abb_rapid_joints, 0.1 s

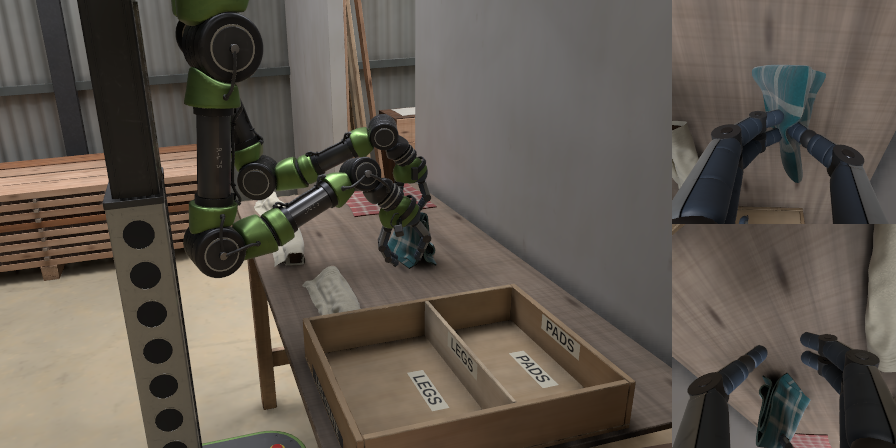R joints -13 -14 126 -17 -65 -146, 457 -150 111, 18 13 -98, -95 29 -13, 36, tips 0 -27 145, 12 26 147, -12 26 147. L joints -19 10 106 -11 -77 -165, 555 73 129, 0 -1 -100, 100 -5 0, 3, tips 0 12 144, 12 -9 147, -12 -8 146. Torso joints 711. Base. Camera -13 -1382 685, 23 91 -35, 97 -26 -4
T_ROB_R: MoveAbsJ [-13.4,-14.4,125.8,-16.8,-65.4,-145.7], vmax, fine, tool0;
T_ROB_R: g_MoveTo 36.2;
T_ROB_R: Set_thumb [0.0,-27.2,145.5];
T_ROB_R: Set_index [11.5,26.1,146.7];
T_ROB_R: Set_middle [-11.5,26.1,146.7];
T_ROB_L: MoveAbsJ [-19.4,9.9,105.5,-10.5,-76.6,-164.6], vmax, fine, tool0;
T_ROB_L: g_MoveTo 3.3;
T_ROB_L: Set_thumb [0.0,11.9,144.3];
T_ROB_L: Set_index [11.5,-8.7,146.6];
T_ROB_L: Set_middle [-11.5,-8.4,146.2];
Set_torso [711.5];
Set_base [0.0,0.0,0.0];

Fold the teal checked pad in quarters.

T_ROB_R: g_MoveTo 36.5;
T_ROB_R: Set_index [11.5,25.4,147.0];
T_ROB_L: MoveAbsJ [-19.3,11.2,107.5,-10.3,-79.9,-165.4], vmax, fine, tool0;
T_ROB_L: g_MoveTo 0.0;
T_ROB_L: Set_thumb [0.0,-1.0,138.9];
T_ROB_L: Set_index [11.5,3.4,141.4];
T_ROB_L: Set_middle [-11.5,2.6,141.4];
Set_base [0.0,0.2,0.0];
